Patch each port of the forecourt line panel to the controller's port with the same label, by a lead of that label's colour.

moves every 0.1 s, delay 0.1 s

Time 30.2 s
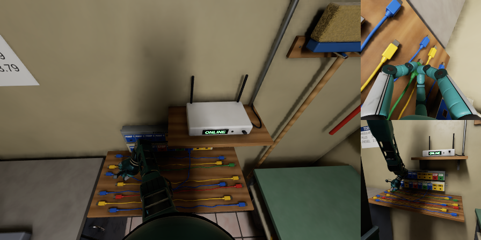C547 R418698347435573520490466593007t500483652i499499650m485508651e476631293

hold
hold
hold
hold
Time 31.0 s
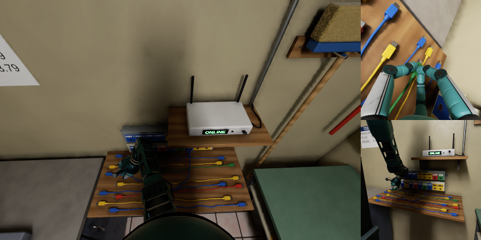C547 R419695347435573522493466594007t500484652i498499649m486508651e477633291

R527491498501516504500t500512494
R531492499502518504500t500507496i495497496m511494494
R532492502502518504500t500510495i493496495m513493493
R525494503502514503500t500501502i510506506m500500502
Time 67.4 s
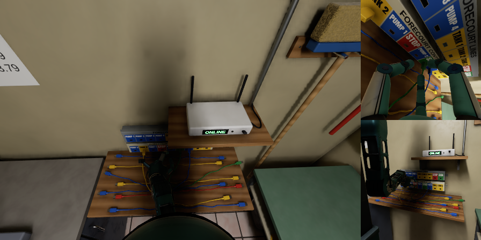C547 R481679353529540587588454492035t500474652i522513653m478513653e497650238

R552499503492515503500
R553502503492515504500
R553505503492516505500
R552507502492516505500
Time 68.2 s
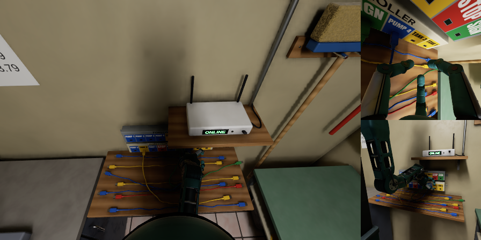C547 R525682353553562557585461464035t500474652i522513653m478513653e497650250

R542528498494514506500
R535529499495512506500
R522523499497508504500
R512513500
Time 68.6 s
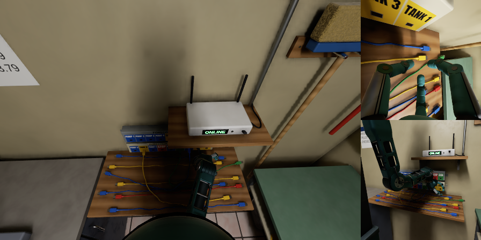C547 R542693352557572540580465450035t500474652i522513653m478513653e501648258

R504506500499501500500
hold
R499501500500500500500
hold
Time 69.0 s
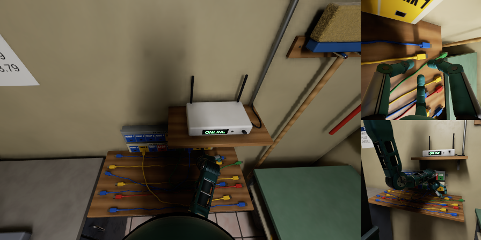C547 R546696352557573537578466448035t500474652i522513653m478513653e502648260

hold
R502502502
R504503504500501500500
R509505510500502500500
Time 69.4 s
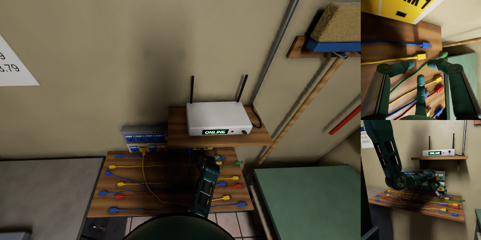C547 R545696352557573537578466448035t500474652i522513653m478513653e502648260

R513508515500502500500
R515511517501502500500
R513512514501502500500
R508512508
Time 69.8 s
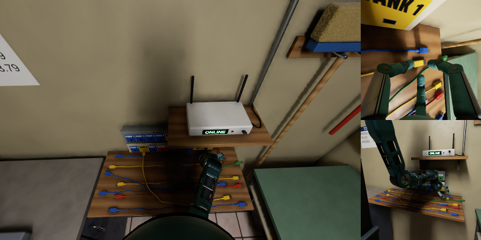C547 R550699357558573536577466446035t500474652i522513653m478513653e505646266

R504511504
R501509501
Rt500503500i497498500m503499500
R500504500t500505500i495497500m504497500
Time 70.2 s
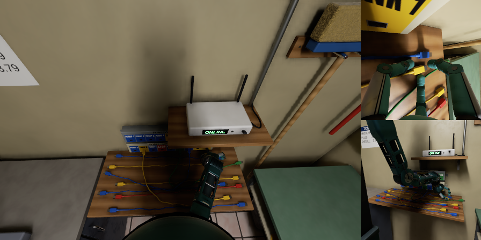C547 R553703359558573536576466445034t500475652i522513653m478513653e507645269

R500505500
Rt500504500i495497500m504497500
R500504500t500504501i495497500m504498500
Ri495497500m502499500
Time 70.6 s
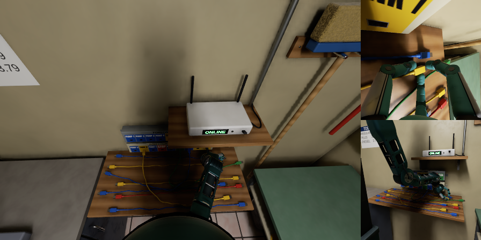C547 R553703359558573536576466445024t500480652i517510653m482510652e507645269

Rt500498500i495497500m499500500
Ri495497500
Ri495497500
Ri495497499
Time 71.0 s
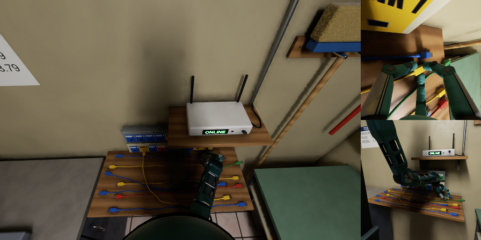C547 R553704360558573536576466445017t500482652i511506653m483510652e507645269

Ri495497500
Rt500500501i497499498m502499499
Rt500504499i493496496m507496497
Ri493496495
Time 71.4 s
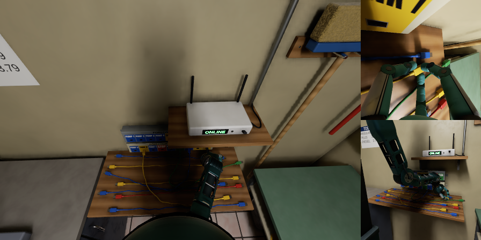C547 R553704360559573536576466445015t500481652i507504653m483510652e507645270

R500502499t500504498
R500499499
R500494500m506496497
R500489500t500505498m507496497
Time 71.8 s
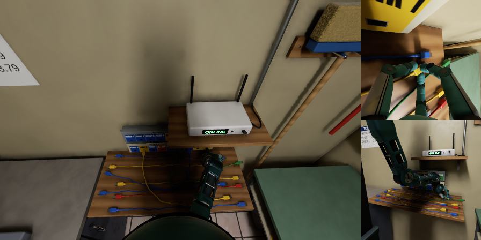C547 R553703359558573536576466445011t500482652i505503651m485509652e506645269

R500486500t500505498i498499499m508495496
R500486500i500500501m507495497
R500488500t500505498m507495497
R500492500m506495497
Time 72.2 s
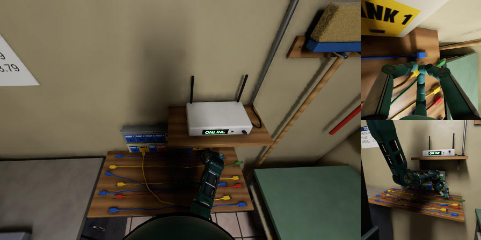C547 R553698359558573536576466445007t500483651i502501649m486508651e506645268

R500497500m506495497
Rm506495496
Rm506494496
Rm506494496
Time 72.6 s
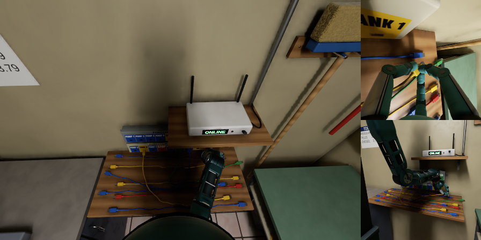C547 R553695359558573536576466445007t500483651i502501650m486508652e506645268

Rt500507497i498498499m508493495
R499500500500499500500t500511495i493495495m513490492
R497497499500497499500t500512494i492495494m514489491
R492494497502492498500t500513494i492495495m515488490
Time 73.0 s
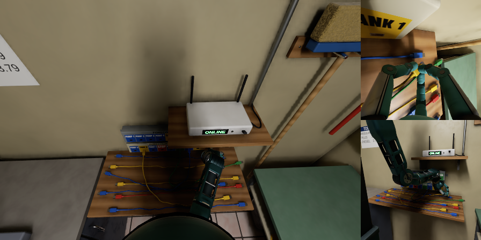C547 R552695359558573536576466445006t500484651i502501650m486508651e506645268

R487492496503488497500i494496496m515488490
R485491496504485496500i494496496m515487490
R486490499504483496500m515487490
R487489503504482496500t499512494i495496496m515487490
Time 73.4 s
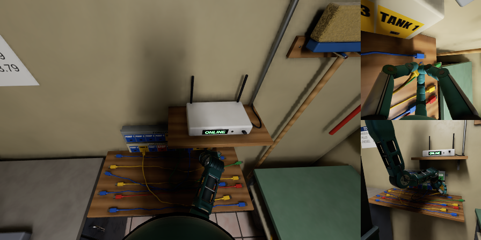C547 R548692358555569547583465456005t500484651i501500649m486508651e504647263

R488488507504483497500t499512494i495496497m515487490
R488489509505483497500t499512494i495496497m515486490
R489490508505483498500t499512494i495496497m515486490
R488493505504483498500t499512494i495497497m515486489
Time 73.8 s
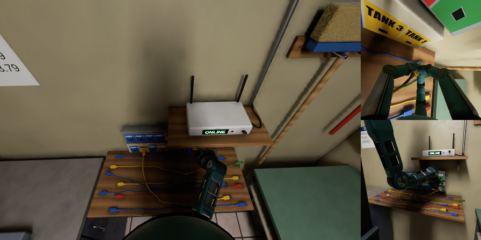C547 R542686361544563564589462475005t500484651i501500649m486508651e504648260

R488495502504482498500t499512494i496497497m515486489
R487498499505482499500t499513494i496497497m515485489
R486501497505482499500t499513494m515485489
R486504495505482499500t499513494i497497498m515485489
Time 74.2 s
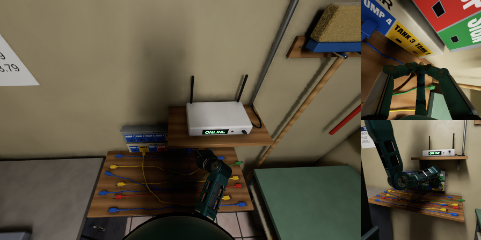C547 R537683362528558577592461495005t500484651i501500649m486508651e505648260

R485506493504482499500t499513493m515485488
R485508493504482500500t499513493i497498498m515485488
R484509494505482500500t499513493m515485488
R484510497505483501500t499513493i498498499m515484488
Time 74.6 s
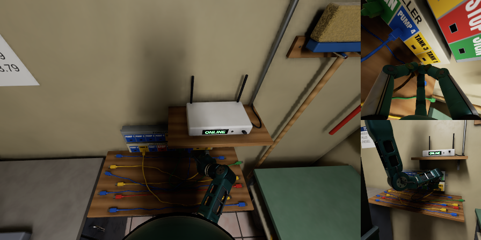C547 R530685360508552585590460516005t500484651i501500650m486508651e505648259

R485511500504485501500t499513493i498498499m515484488
R490509503503489500500t499513493i498498499m515484488
R495506505502494500500t499513493i498498499m515484488
Rt499513493i498498499m515484488
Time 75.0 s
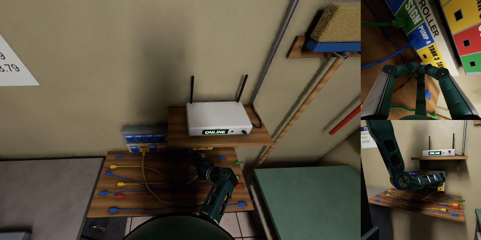C547 R524688360490547588585459532005t500485651i501501650m486508651e508647261

R499502501500499500500t499514493i499498499m516484488
Rt499514493m516484488
Rt499514493m516484487
R500501501t499514493i498498499m516484487
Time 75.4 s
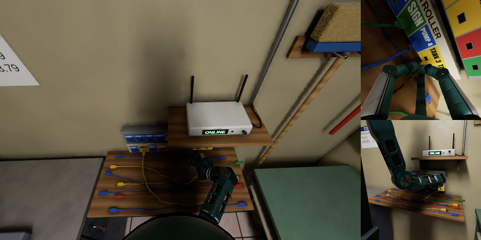C547 R523689361487546588584458534005t500485651i501501650m486508651e508647262

R500501503t499514492i498498499m516484487
R500501507t499514492i498498499m516484487
R500501511499500500500t499514492i499498499m516484487
R500502514t499514493i499498499m516484487
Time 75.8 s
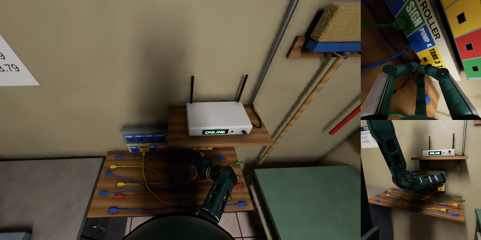C547 R523689363487546588584458534005t500485651i501501650m486508651e509646263

R499502513t499514493i499498499m516484487
R499501511t499514493i499498499m516484487
R500501508t499514493i499498499m516484487
R500501505t499514492i498498499m516484487
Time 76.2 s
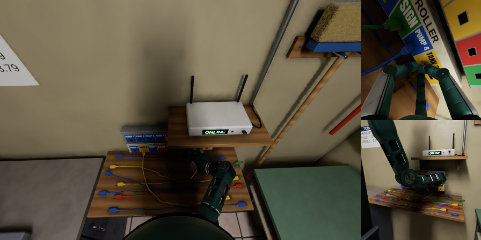C547 R523689367487547587584459534005t500485651i501501650m487508651e510645267

R500501504t499515492i498498499m517483486
Rt499517491i496497498m519482485
Rt499518490i494496497m521481483
Rt499519489i493495496m522480481
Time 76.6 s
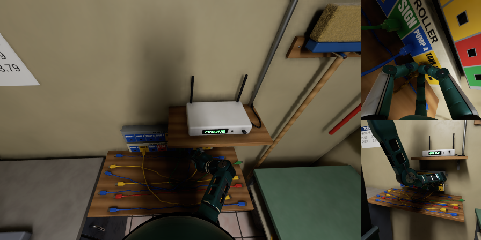C547 R523689368487547587584459534005t500485651i501500650m487508651e511644269

Rt499518490i494496496m522480482
R500502504t498518490i494496496m521480482
R500502506t498518490i495496496m520481482
R500502508t498518490i495496497m521480482
R500502509t498518490i495496497m520480483
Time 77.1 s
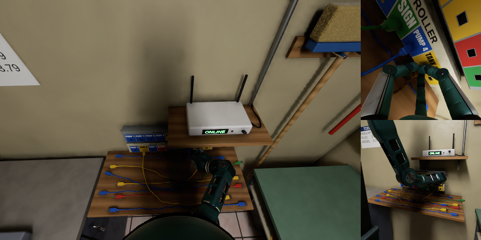C547 R523689369487547587584459534004t500485651i501500650m487508651e511644269

R500502509t498518490i495496497m520480483
R500502509t498518491i496497498m520480483
R500502509t498518490i496497498m520480483
Rt498518490i496497498m520480483
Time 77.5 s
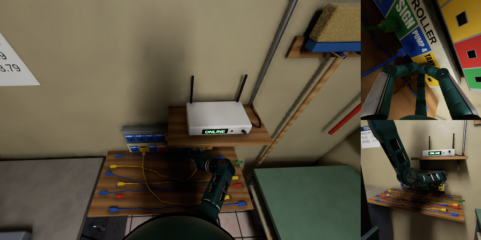C547 R523689370487547587584459535004t500485651i501500649m487508651e512644271

Rt498518490i497497498m520480482
Rt498518490i497497498m520480482
Rt499513493i497498499m516484488
R500503504t500505498i499499500m506494497
R500503500t500499500i501500500m500500501
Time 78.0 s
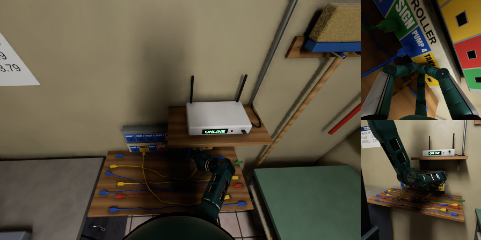C547 R523689371487547587584459535005t500485651i501500650m486508651e512644271

R500503499t500499500i501501500m499500500
R500503498501500501500t500499500i502501500m499501500
R501505492507501501500t500498499i503502500m498501499
R501509486514501501500t500497499i504502500m497502499
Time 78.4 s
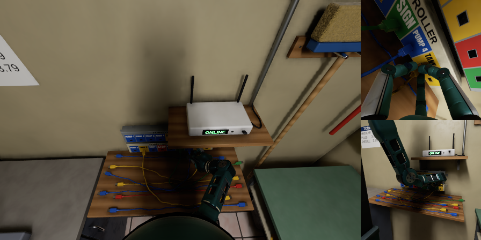C547 R523689368487546588585459534009t500482651i502501650m484509652e511644269

R501511482518502500500t500497499i503502500
R502511482519502500500t500499502i504502502m500500502
R501510486519502500500i503502502
R501508491518502500500t500501502
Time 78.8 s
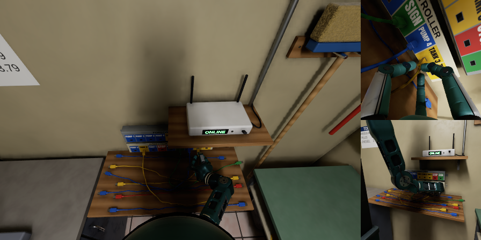C547 R523692362489522597585452521017t500479651i508505651m482510652e509647262

R501505496512502500500t500504501m504498500
Rt500505500m505497500
Rt500506500m505497500
Rt500506500m505497500
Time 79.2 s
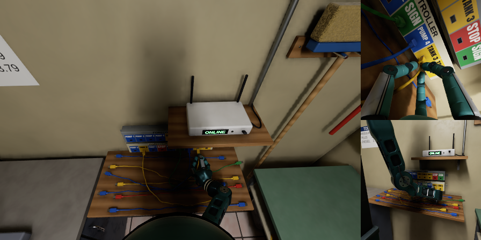C547 R524693360491509599586450512013t500484653i510506653m486508653e509647260

Rt500505500m505497500
Rt500506500m505497500
Rt500506500m505497500
Rt500506500m505497500
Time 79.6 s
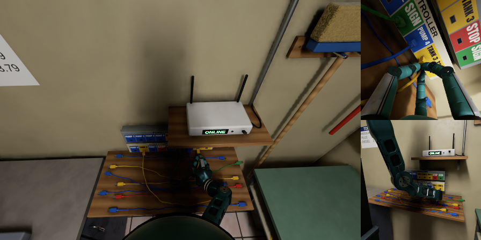C547 R524693360491509599586450512004t500490653i510506653m492505653e509647260

Rt500506499m506497499
Rt500502499m507496499
Rt500508496i493496497m509495495
Rt500516492i484491491m518490488
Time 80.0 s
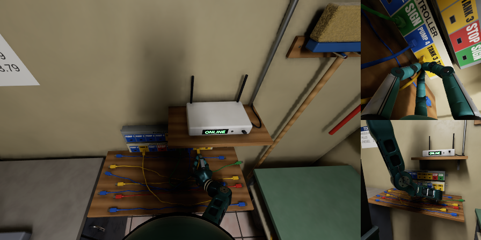C547 R524693360491509599586450512002t500491654i510506653m494504655e509647260

Rt500522487i477486484m525486480
Rt500524486i475486482m527485478
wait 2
R499501502t500523486
R499500504
R499500507
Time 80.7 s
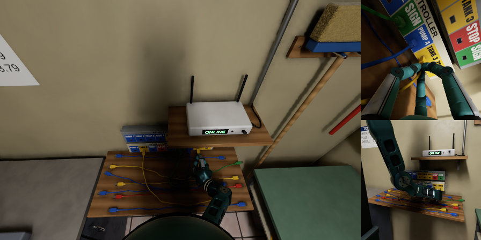C547 R523693360491509599586450512000t500492654i509505652m494503654e508647260

R500500510
R500500513i476486483m526485479
R501500516t500519489i481489487m521488484
R501500519t500514493i486492492m516491489
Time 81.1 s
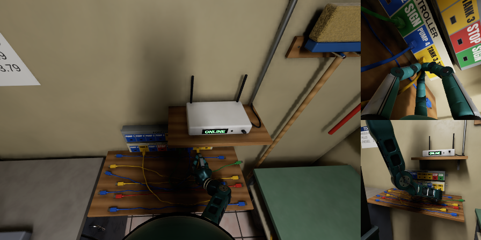C547 R523693363491509599586450512000t500492654i509505652m494503654e509647263

R501499520t500510496i491495496m510494494
R500500516i492495496
Rt500509496
hold
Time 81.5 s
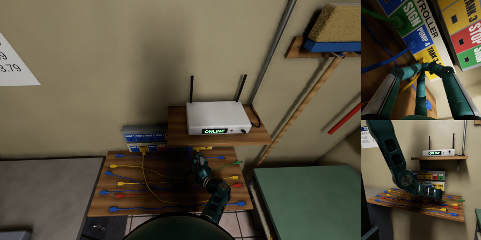C547 R523693365491509599586451512000t500493653i509505652m494503653e510646265

hold
R501499509
R502499502t500508496i492496497m509495495
R501500500t500503497i496498498m504498496
R501500499t500493499i504502500m495503499
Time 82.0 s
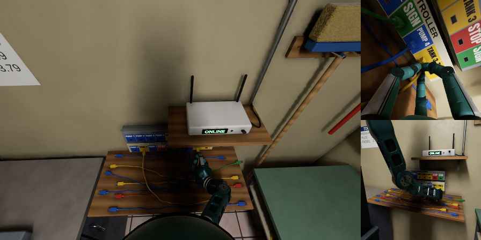C547 R523693363491509599586450512000t500493653i509505652m494503653e509647263

R501500498t500487499i509505501m488507499
R501500495t500487499i509505501m487507500
R500501491t500491500
R500501489t500498500i501501500m498501500
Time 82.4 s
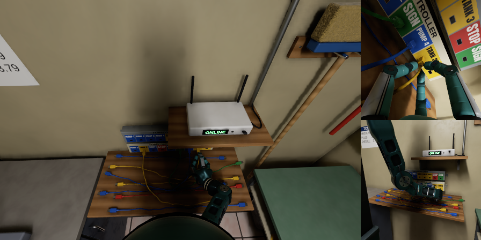C547 R524692361491509599586450512020t500481652i516509652m485509652e509647260

R501499491t500497500i503502500m497502500
R502497493499502500500t500498500
R503493492497507500500
R505488490495512500500
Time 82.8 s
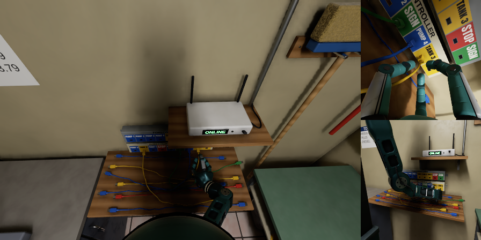C547 R524691357492509599586450512029t500477652i520511652m480511652e507648257

R507488490493515500500
R508490492493516500500
R509493495493517501500
R509495496492517502500
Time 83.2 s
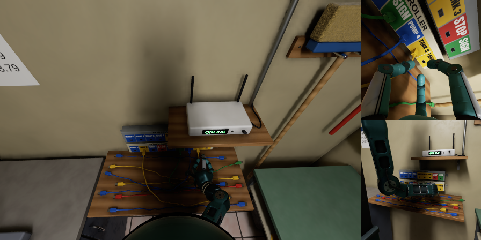C547 R527687353511518598587451500031t500476652i521512652m479512652e498650247

R510496496492518502500
R511496496492518502500
R511497496493517503500
R511497496493517504500
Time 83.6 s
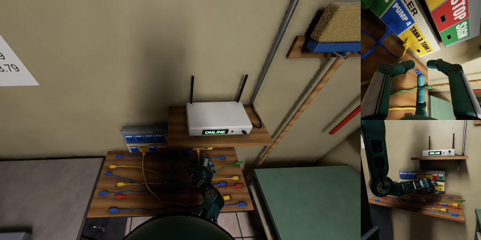C547 R532685351534530589586452484031t500476652i521512652m479512652e494650241

R511498495493517504500
R512498495493518504500
R512500495493518505500
R512500495494518505500
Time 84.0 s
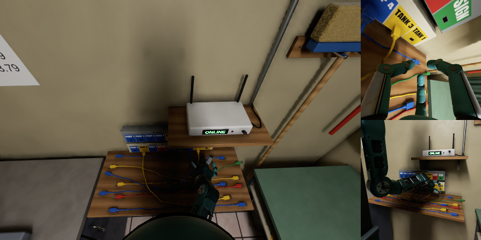C547 R537684349552540575583454468031t500476652i521512652m479512652e494650240

R512501494494518506500
R512501494495517506500
R512501494495518506500
R512502493495518506500
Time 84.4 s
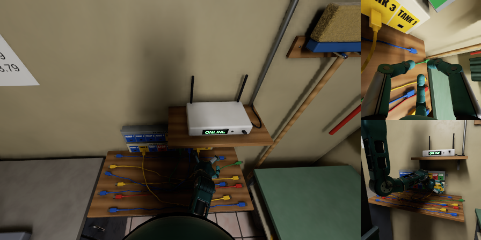C547 R542683346565550557576457452031t500476652i521512652m479512652e495650243

R512504493496518507500
R512505494496518507500
R511506494496518507500
R510506494497518506500
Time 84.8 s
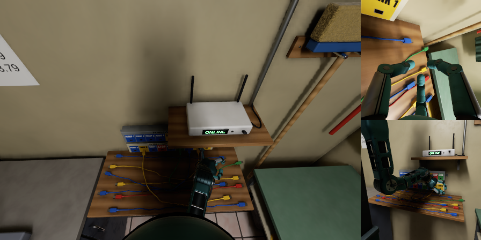C547 R548685343572559536566460436031t500476652i521512652m479512652e497650248

R510507494498518506500
R510508495498517507500
R510508496499517507500
R510509496499518507500
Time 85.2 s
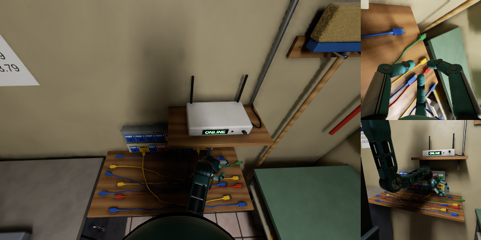C547 R552687340572567516551463423031t500476652i521512652m479512652e499649254

R511510496499518506500
R511512496500518506500
R512514496500517506500
R512515496500515506500
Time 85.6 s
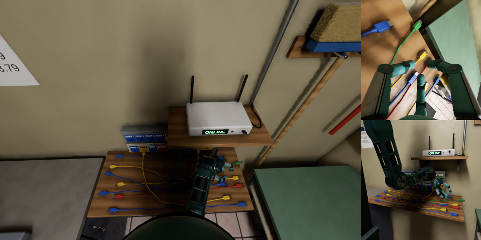C547 R556691337568574497533466412031t500476652i521512652m479512652e501648261

R510512497500511504500
R506509498501506502500
R503505500501502501500
hold
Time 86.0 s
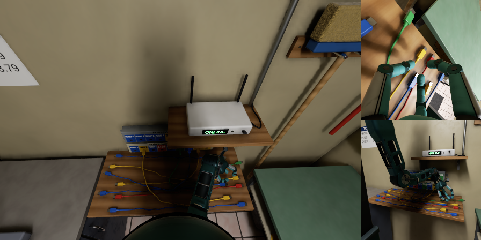C547 R560696336562578487520468407031t500476652i521512652m479512652e504646265

R500501500500500500500
hold
hold
R501502501
R505503501
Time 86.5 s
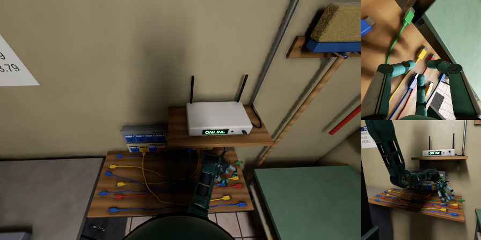C547 R560696336561578487520468407031t500476652i521512652m479512652e504646266

R513505501
R521509500500501500500
R522511500
R520512501
